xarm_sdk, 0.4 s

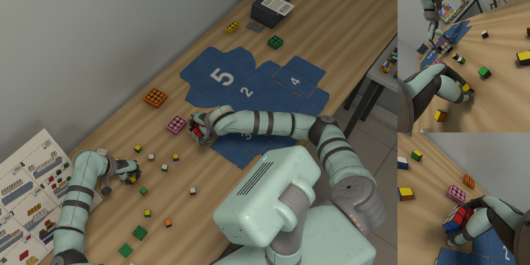R 594 -110 35, 1 2 -100, 100 9 1, 71, tips 12 -3 105, 20 81 106, 6 81 106. L 553 158 16, -11 -2 -99, -15 99 0, 6, tips 13 -27 104, 13 -53 105, 5 -37 57. Base. Camera -49 247 1185, 47 -26 -84, -49 -87 -1
right.set_servo_cartesian([594.2, -109.7, 34.7, 179.2, -0.9, 95.4])
right.set_gripper_position(748)
right.move_thumb(12.4, -2.6, 104.7)
right.move_index(20.2, 80.7, 105.6)
right.move_middle(5.7, 81.2, 105.6)
left.set_servo_cartesian([553.4, 157.8, 16.3, -179.8, -6.3, -171.3])
left.set_gripper_position(58)
left.move_thumb(13.0, -26.7, 104.2)
left.move_index(13.2, -52.8, 105.4)
left.move_middle(5.5, -36.8, 57.0)
base.move(0.0, 0.0, 0.0)

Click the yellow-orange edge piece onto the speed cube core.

right.set_servo_cartesian([594.5, -109.9, 49.1, 179.2, -1.0, 95.4])
right.set_gripper_position(750)
right.move_thumb(12.2, -3.0, 104.8)
right.move_index(20.3, 80.7, 105.6)
right.move_middle(5.8, 81.3, 105.8)
left.set_servo_cartesian([553.4, 157.9, 16.4, -179.7, -6.3, -171.3])
left.set_gripper_position(0)
left.move_thumb(14.0, -37.1, 101.0)
left.move_index(14.8, -42.0, 102.2)
left.move_middle(5.5, -36.9, 53.1)
base.move(0.0, -0.1, 0.0)
